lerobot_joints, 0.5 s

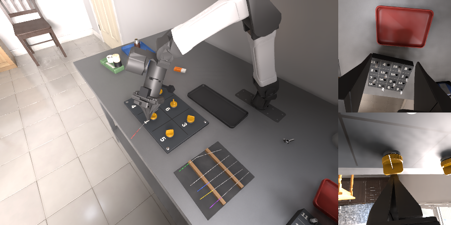R joints -33 28 93 35 60 -51, 472 -503 36, 57 23 -79, -41 91 -3, 0. L joints 46 16 83 79 89 44, 259 48 138, 2 -4 -100, 4 100 -3, 75. Camera 646 -159 496, -40 -52 -75, -78 62 -1
{"right_j1.pos": -33.1, "right_j2.pos": 27.6, "right_j3.pos": 93.1, "right_j4.pos": 35.2, "right_j5.pos": 60.0, "right_j6.pos": -51.2, "right_grip.pos": 0, "left_j1.pos": 46.0, "left_j2.pos": 15.6, "left_j3.pos": 82.7, "left_j4.pos": 79.4, "left_j5.pos": 89.5, "left_j6.pos": 43.5, "left_grip.pos": 100}

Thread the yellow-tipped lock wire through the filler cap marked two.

{"right_j1.pos": -33.3, "right_j2.pos": 27.2, "right_j3.pos": 93.6, "right_j4.pos": 35.0, "right_j5.pos": 60.0, "right_j6.pos": -51.3, "right_grip.pos": 19, "left_j1.pos": 46.0, "left_j2.pos": 15.6, "left_j3.pos": 82.7, "left_j4.pos": 79.4, "left_j5.pos": 89.5, "left_j6.pos": 43.5, "left_grip.pos": 100}
